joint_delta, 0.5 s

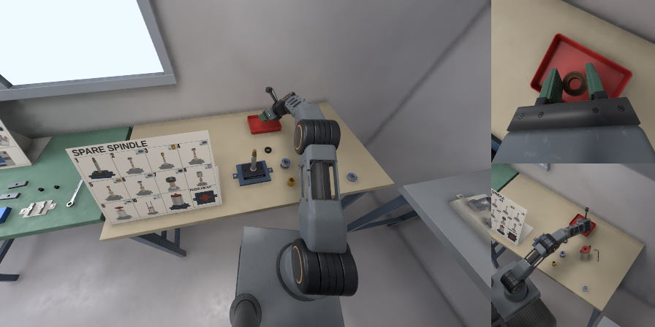R joints -3 58 57 50 45 99, 743 137 72, 42 56 -71, 80 -60 0, 41. Torso joints 465. Base. Head 5 54. Camera 12 173 633, 58 5 -81, 9 -100 0

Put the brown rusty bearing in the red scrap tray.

R498551472519484475491 B500500500
